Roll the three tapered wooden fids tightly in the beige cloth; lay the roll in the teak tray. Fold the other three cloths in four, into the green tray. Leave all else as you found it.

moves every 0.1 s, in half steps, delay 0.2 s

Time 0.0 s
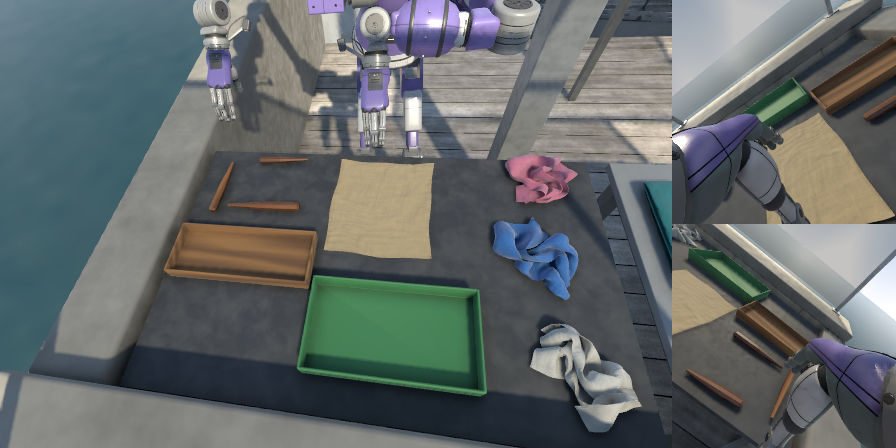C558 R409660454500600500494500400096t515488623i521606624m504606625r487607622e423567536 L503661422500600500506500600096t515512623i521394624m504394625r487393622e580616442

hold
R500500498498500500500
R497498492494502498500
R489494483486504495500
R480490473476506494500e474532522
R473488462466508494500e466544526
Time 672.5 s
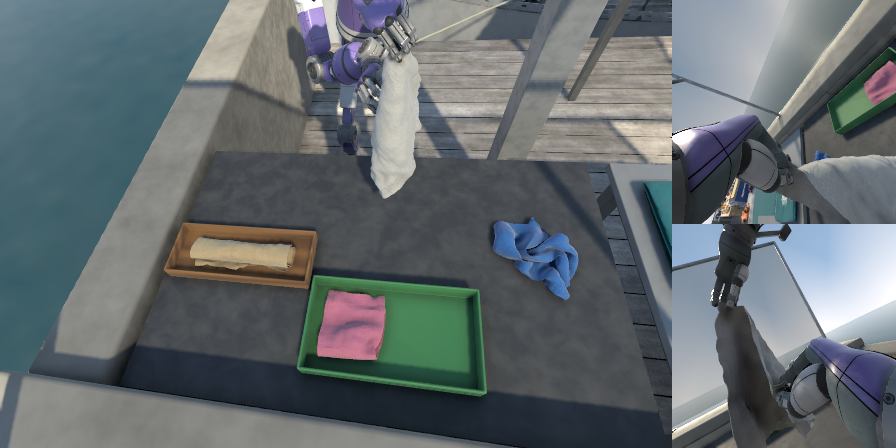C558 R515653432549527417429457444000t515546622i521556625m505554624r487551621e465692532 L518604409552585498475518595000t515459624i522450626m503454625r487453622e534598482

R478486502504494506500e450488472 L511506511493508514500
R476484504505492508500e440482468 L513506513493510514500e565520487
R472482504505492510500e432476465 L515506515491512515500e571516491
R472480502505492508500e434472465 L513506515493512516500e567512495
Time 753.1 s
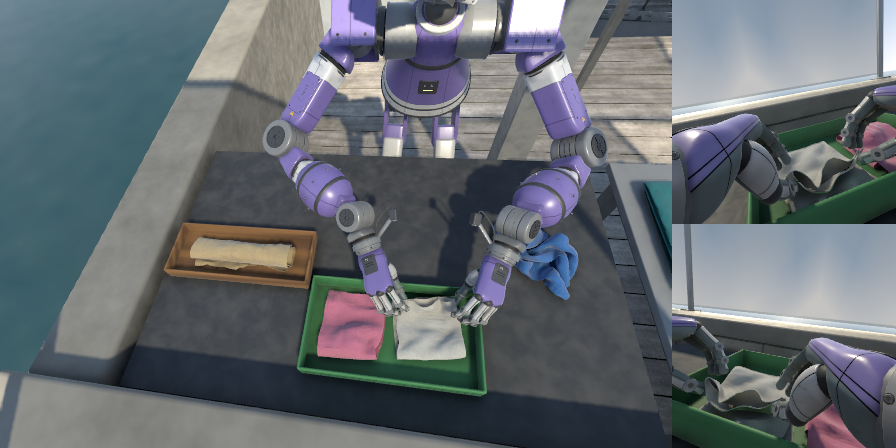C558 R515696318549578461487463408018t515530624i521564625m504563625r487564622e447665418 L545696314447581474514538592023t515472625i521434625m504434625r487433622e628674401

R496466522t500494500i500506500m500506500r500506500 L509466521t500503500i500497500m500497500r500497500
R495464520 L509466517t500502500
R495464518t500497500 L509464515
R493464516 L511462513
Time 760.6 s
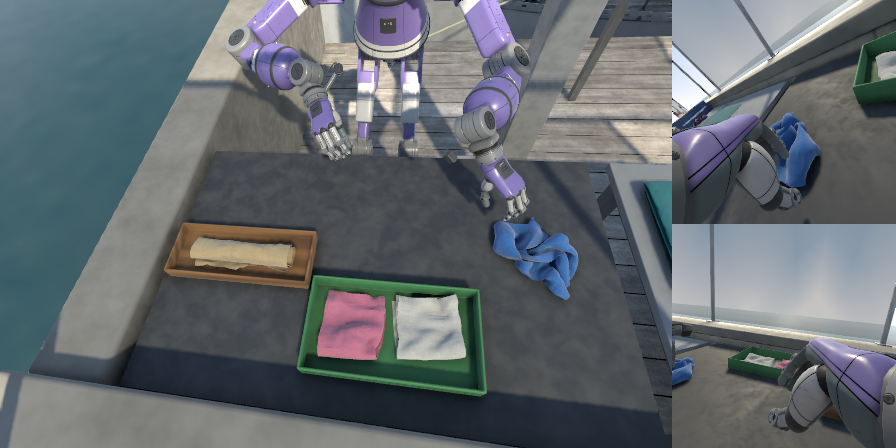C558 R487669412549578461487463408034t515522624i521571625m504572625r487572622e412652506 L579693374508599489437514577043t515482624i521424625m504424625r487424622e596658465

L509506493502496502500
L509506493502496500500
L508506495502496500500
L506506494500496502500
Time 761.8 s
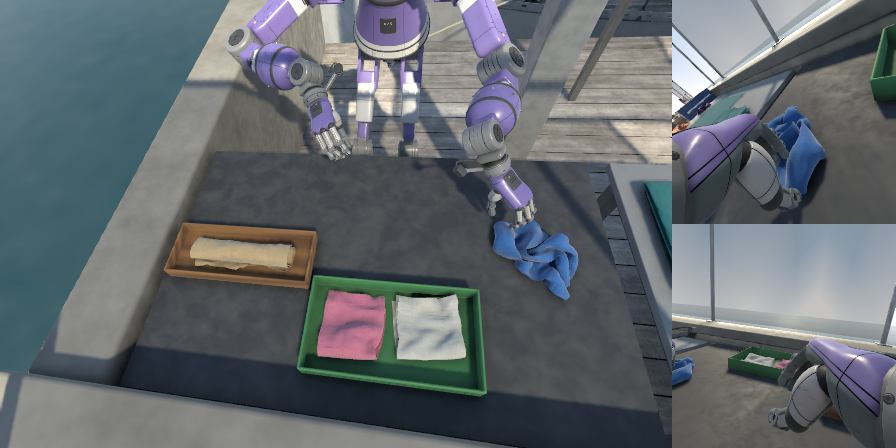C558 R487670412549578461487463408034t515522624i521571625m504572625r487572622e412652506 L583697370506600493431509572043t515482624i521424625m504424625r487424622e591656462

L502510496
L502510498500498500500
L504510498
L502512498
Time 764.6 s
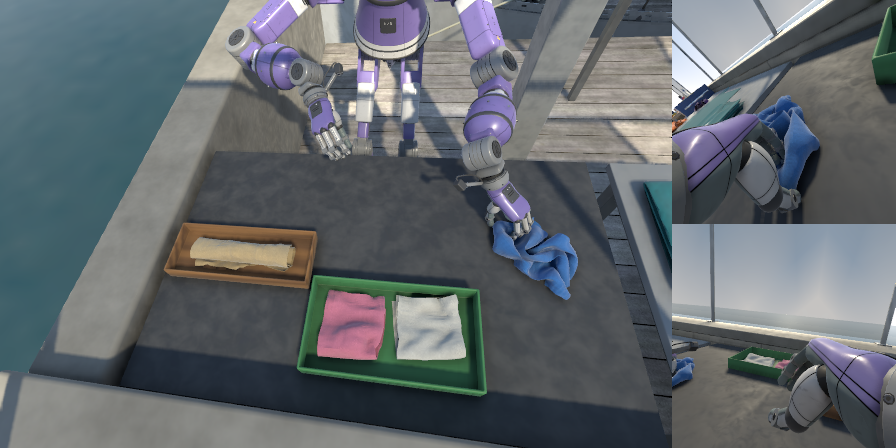C558 R487669412549578461487463408034t515522624i521571625m504572625r487572622e412652506 L585707368506600494430509571044t514483624i521424625m504424625r487424622e587658462

L500504500t501485497m500506499r500503500
Lt500496500i500504500m500504500r500505500
L500502500t499505502i500500501r500506500
L500504500t499507502m500502501
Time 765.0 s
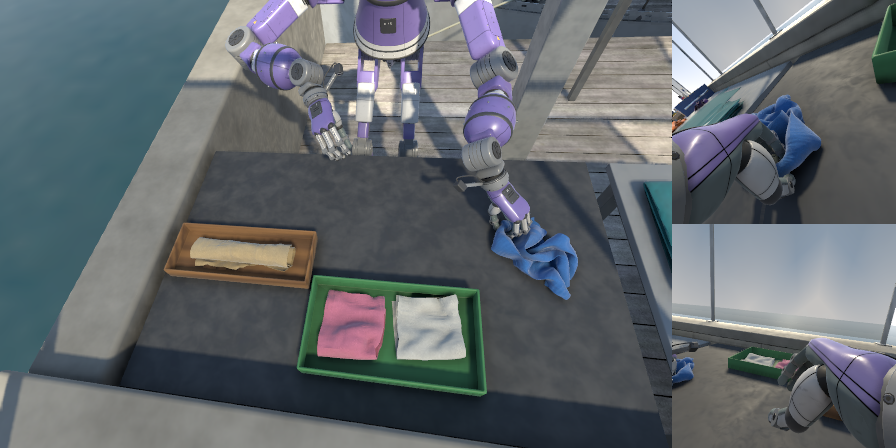C558 R487670412549578461487463408034t515522624i521571625m504572625r487572622e412652506 L585708368506600494430509571015t516463621i520435624m504430624r487430622e587658462

Lr500504500
L500506500t500505502
Lt500505502i500499501
hold
Lt500505501i500499500
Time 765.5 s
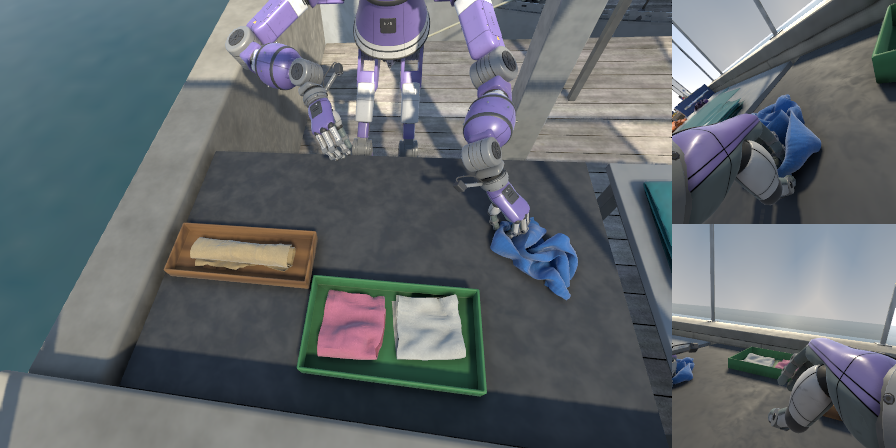C558 R487669412549578461487463408034t515522624i521571625m504572625r487572622e412652506 L585708368506600493430509571017t515466622i520435625m504433625r487437622e587658462

L500506502t500508502i501497500m500498500r500497500
L500504502t500511502i501494500m500496500r500492500
Lt499512502i500494500m500495500r500490500
Lt499513501
Lt499512501i500498500
Lt499512501
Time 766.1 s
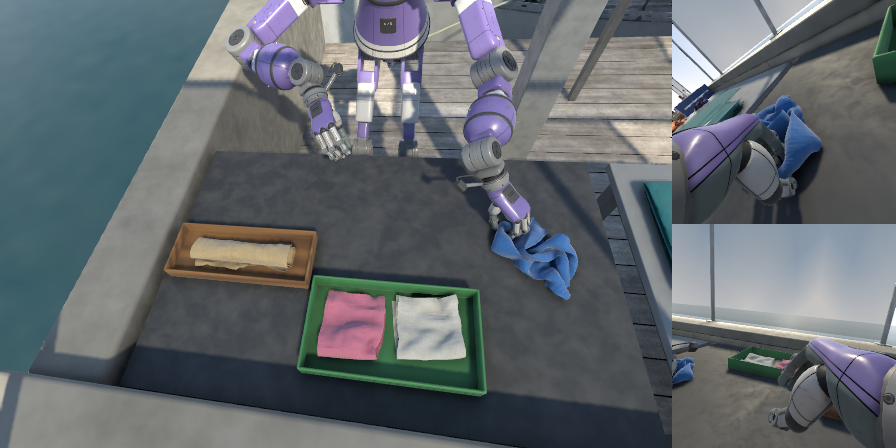C558 R487670412549578461487463408034t515522624i521571625m504572625r487572622e412652506 L585708368506600493430509571025t516470623i521430625m504430625r487431622e587658462

Lt499511501
Lt500505501i500499500r500502500
Lt500494500i500503500m500502500
L498506502t501484498i500508499m500505499
Lt502476494i499513497m500507498
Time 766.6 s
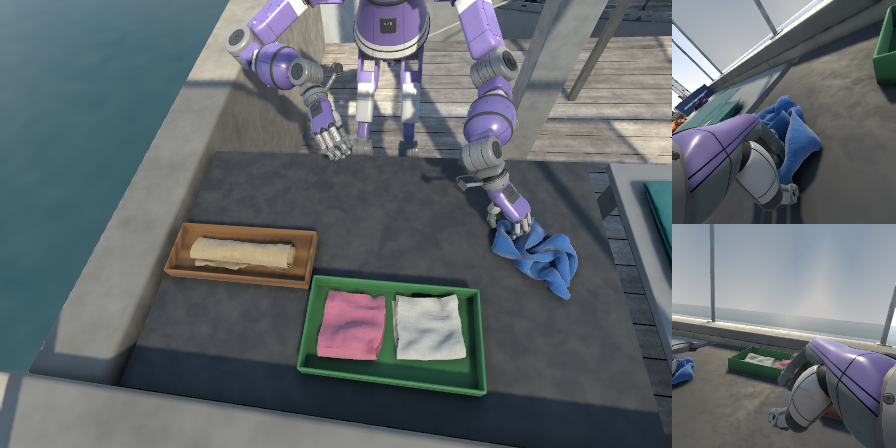C558 R487669412549578461487463408034t515522624i521571625m504572625r487572622e412652506 L585708368506600493430509571034t515477623i521428625m504428625r487427622e587658462

L502504500t500504501i500499500m500500501
Lt499513503m500497501
L500502500t499519504i501491502
Lt499513502i500496501
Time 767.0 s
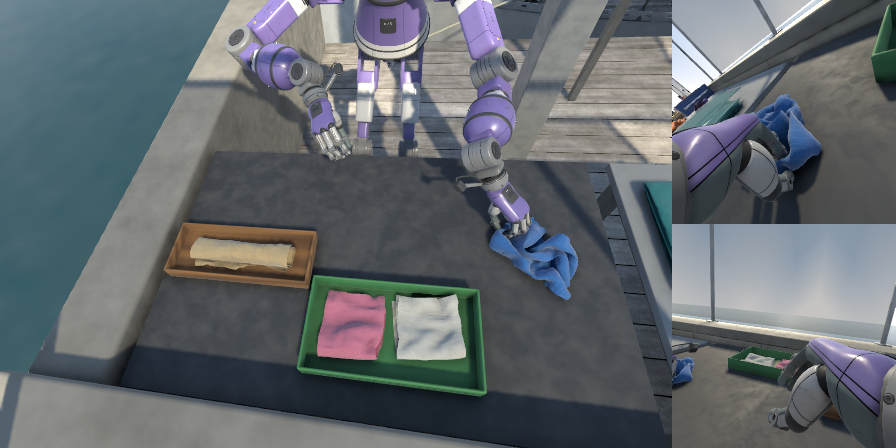C558 R487670412549578461487463408034t515522624i521571625m504572625r487572622e412652506 L585708368506600494430509571010t516460621i521437623m504433624r487429622e587658462

Lt500505501r500503500
Lt500496500i500503500m500502500r500506500
Lt501489498i500507499m500504499
Lt502481495i500511497m500506498
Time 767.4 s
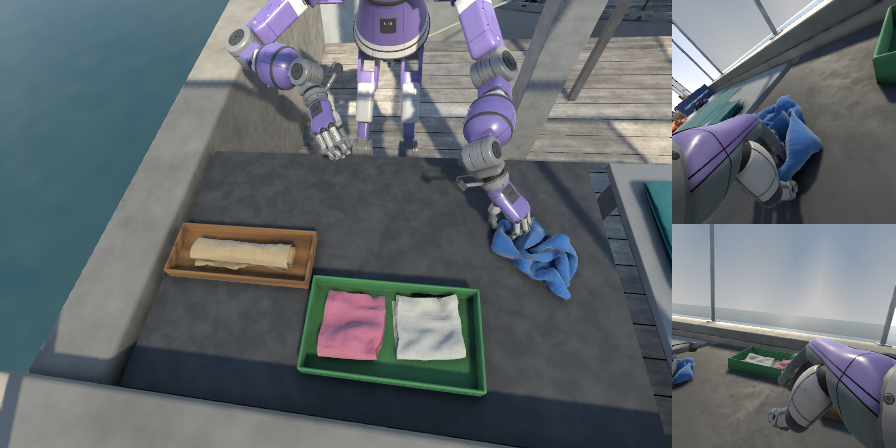C558 R487669412549578461487463408034t515522624i521571625m504572625r487572622e412652506 L585708368506600493430509571029t515473623i521429625m504430625r487430622e587658462

Lt502478492i499513496m500507497r500502500
Lt501486495i499509498m500506499r500502500
L500500500t500496499i500504499m500503500r500502500
L500502500t500503502i500501500m500501501r500502500
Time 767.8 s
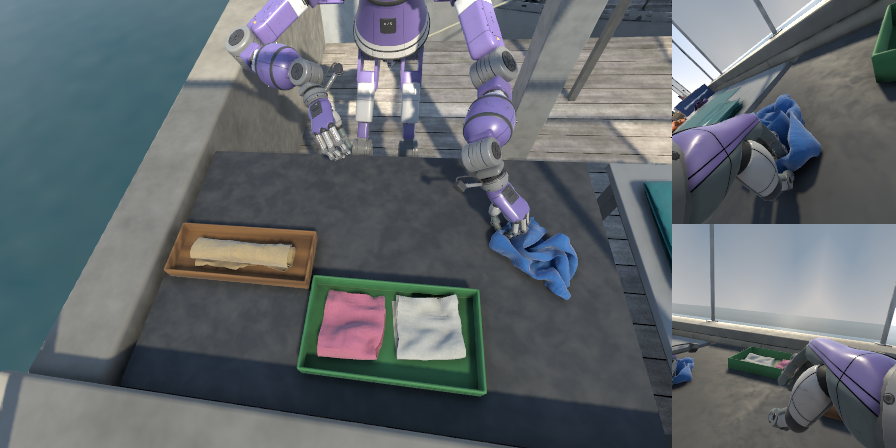C558 R487670412549578461487463408034t515522624i521571625m504572625r487572622e412652506 L585709368506600494430509571005t516457620i521438623m504435623r487435622e587658462

Lt500505503i500500501r500503500
Lt500507503i500499501m500500501
L500504500t500506502i500498501r500503500
Lt499505502
Li500498501
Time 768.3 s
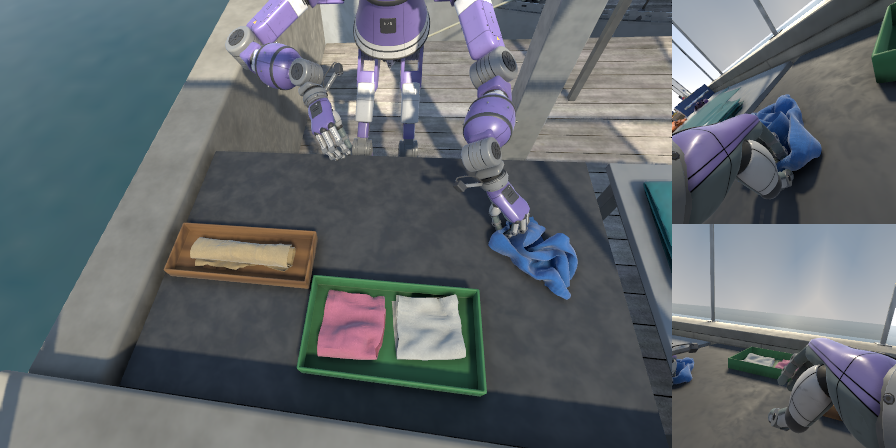C558 R487669412549578461487463408034t515522624i521571625m504572625r487572622e412652506 L585708368506600494430509571006t516459622i521440624m504437624r487439622e587658462

Lt499506502i500498501r500499500
Li500497501m500499501r500497500
Lt499509502i500499501m500500501
Lt499506502i500502501m500502501r501500500
L500504500t500498500i500502500m500501500r500503500
Lt501487496i500507497m500504498r500504500
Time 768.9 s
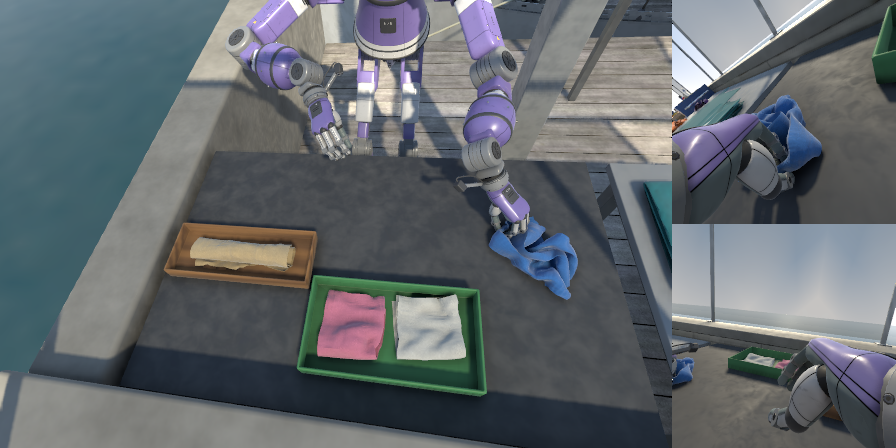C558 R487669412549578461487463408034t515522624i521571625m504572625r487572622e412652506 L585708368506600493430509571010t516462623i521438625m504437625r487438622e587658462

Lt502481493i500510496m501506497r500504500
Lt502481492i500510496m501506497
Li500509497
Lm500506498
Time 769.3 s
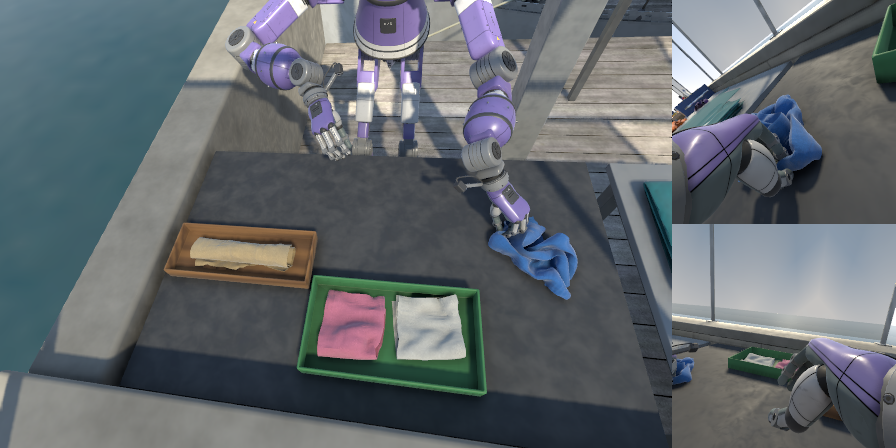C558 R487669412549578461487463408034t515522624i521571625m504572625r487572622e412652506 L585708368506600494430509571001t516456622i521442624m504440624r488443622e587658461

Lt502485493i499510497
hold
Lt502484493m500506498r500501500
L500506502
Li499511496
Lt502483492m501507497r500501500
L500504500m501507498
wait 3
Lm500507497
hold
hold
L500496502
L500484502
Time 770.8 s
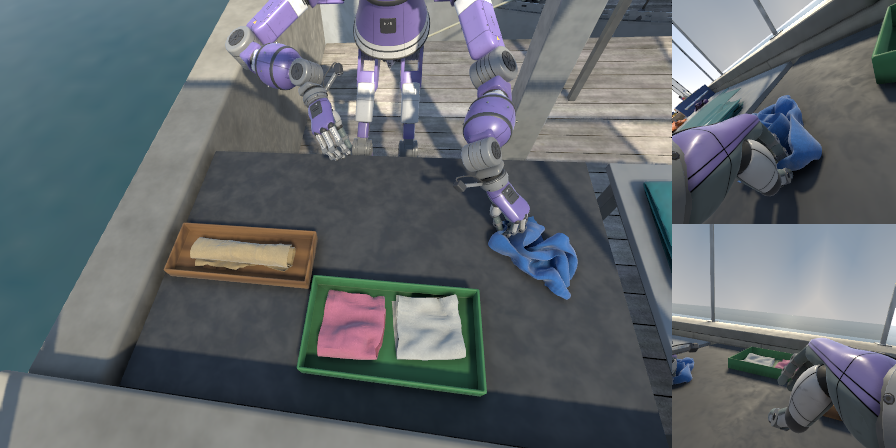C558 R487669412549578461487463408034t515522624i521571625m504572625r487572622e412652506 L585708368506600493430509571000t515456622i521442624m504441625r488445622e587658462

L502470500
L500462500500502500500i500512496
L498460502498504500500
L494462504496506502500
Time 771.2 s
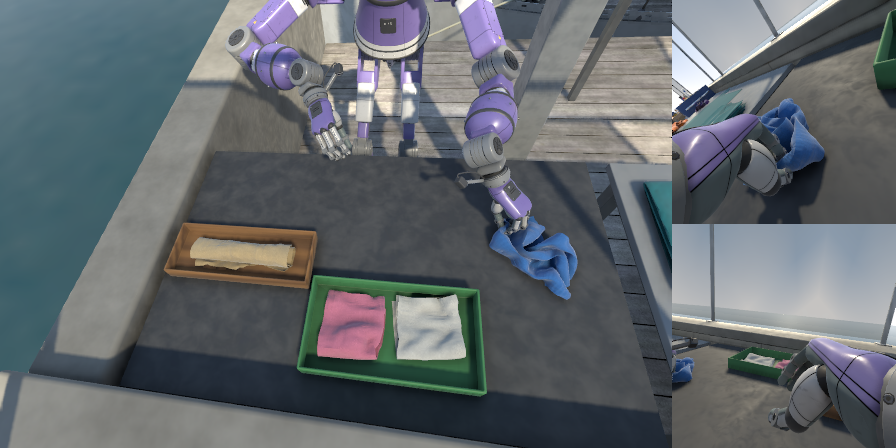C558 R487669412549578461487463408034t515522624i521571625m504572625r487572622e412652506 L585704368506600494430509571000t515456622i520442624m504442625r488445622e588658462

L491464509492508503500t502482492r500501500
L489462513490510503500
L487464515486514503500
L485468515486516505500
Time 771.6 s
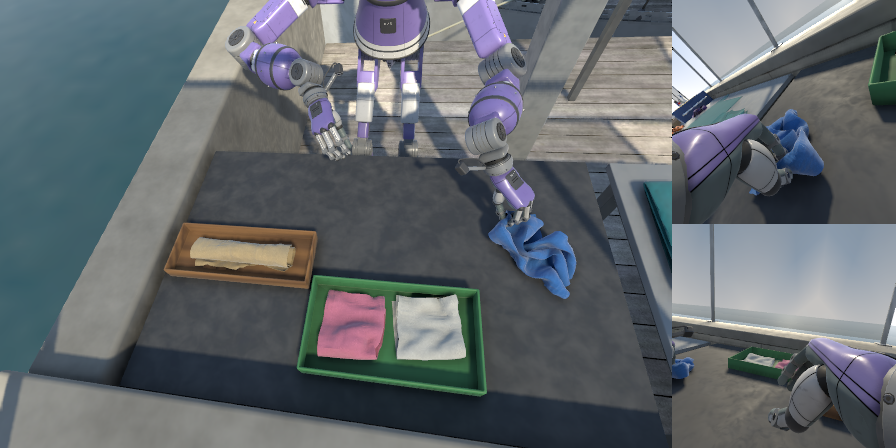C558 R487670412549578461487463408034t515522624i521571625m504572625r487572622e412652506 L583696370504599489434511574000t515456622i521442625m504442625r488445622e593657463

L487478513488512505500m501507497
L491486509492508503500
L496494504
hold
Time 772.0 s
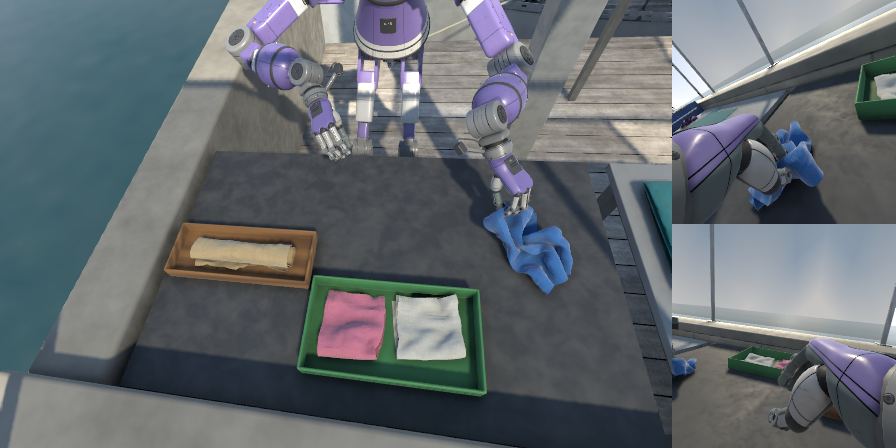C558 R487669412549578461487463408034t515522624i521571625m504572625r487572622e412652506 L580689372500598479440517579000t515456622i521442625m504442625r488446622e600660468

hold
L500500500
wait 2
L498484504498504500500
L493468510498508498500
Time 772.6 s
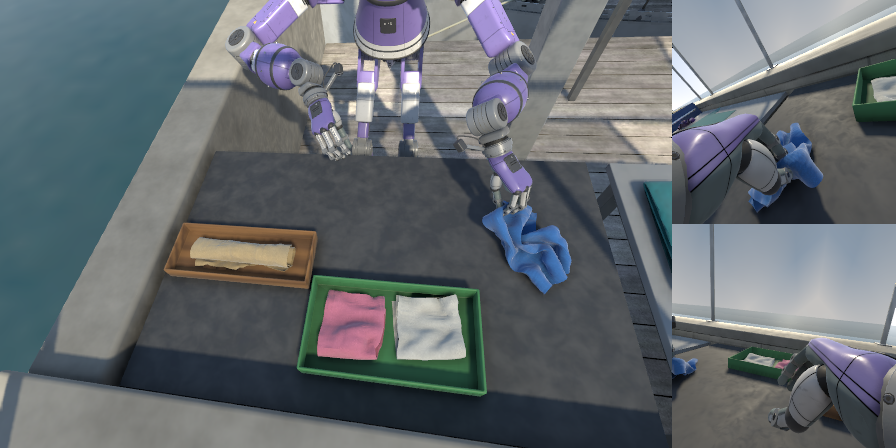C558 R487669412549578461487463408034t515522624i521571625m504572625r487572622e412652506 L580689372499598478441517579000t515456622i521442625m504442625r488446622e601660468

L491452513498510496500e520482501
L489442515498512496500
L487436517498514496500
L485438519498514496500
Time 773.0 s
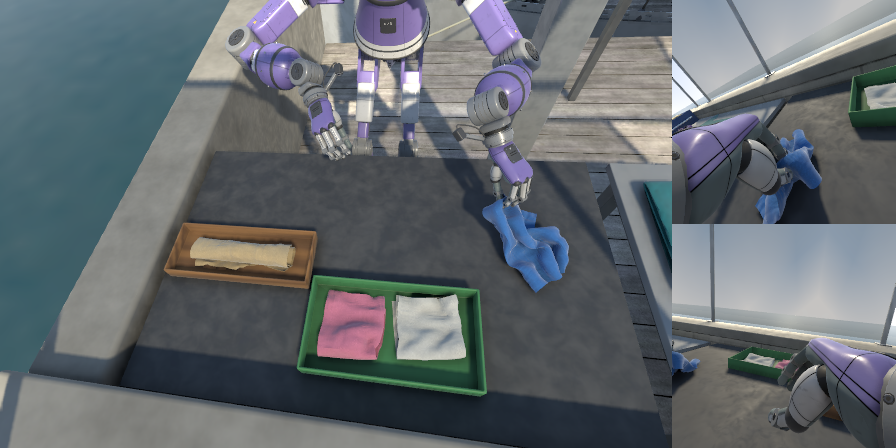C558 R487669412549578461487463408034t515522624i521571625m504572625r487572622e412652506 L579681374500597477446520582000t515456622i521442625m504442625r488446622e604659469

L483440519498514496500
L483440519500514496500
L481438519500514496500
L479440519498514496500
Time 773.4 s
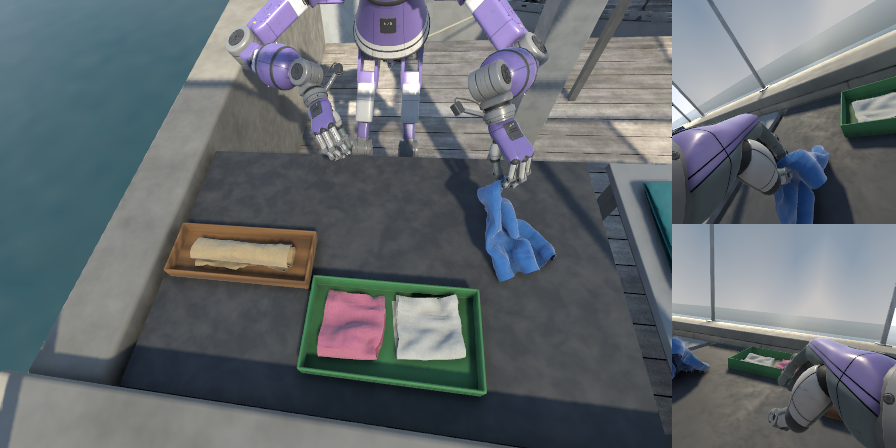C558 R487670412549578461487463408034t515522624i521571625m504572625r487572622e412652506 L575668378501597475456523587000t515456622i521442625m504442625r488446622e607655468

L477442518498514496500
L477442518498514496500e503474490
L475444520498512496500e501472488
L472442522498512496500
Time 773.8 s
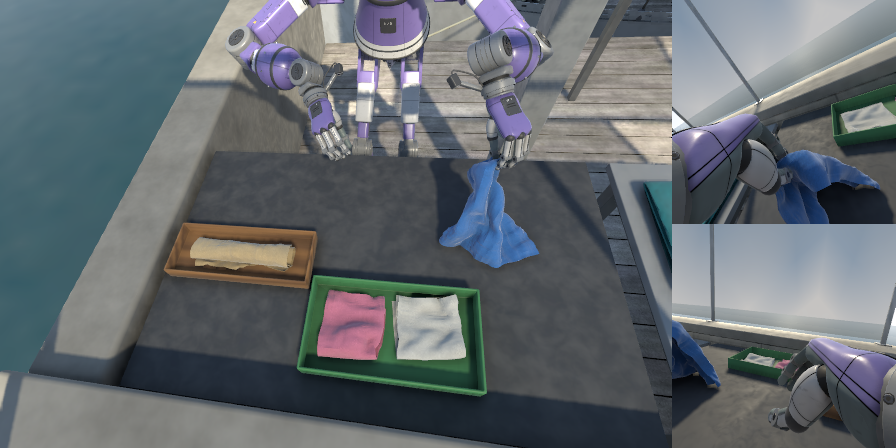C558 R487670412549578461487463408034t515522624i521571625m504572625r487572622e412652506 L571655383501597474466525591000t515456622i521442625m504442625r488446622e607651467

L470444522500514496500
L469446520500514496500
L467448520498512496500
L464446522498512496500
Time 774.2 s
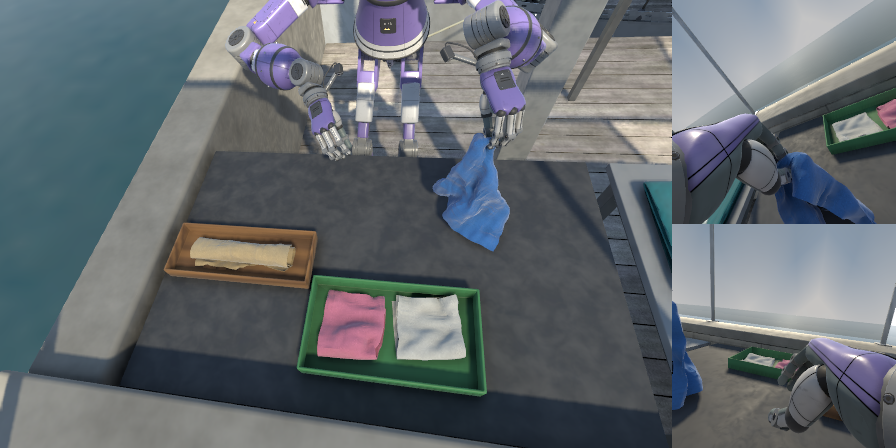C558 R487669412549578461487463408034t515522624i521571625m504572625r487572622e412652506 L565643387502596473476526593000t515456622i521442625m504442625r488446622e607645464

L464448522498514496500
L465448520498514496500
L467450518500512496500
L463448517500514496500
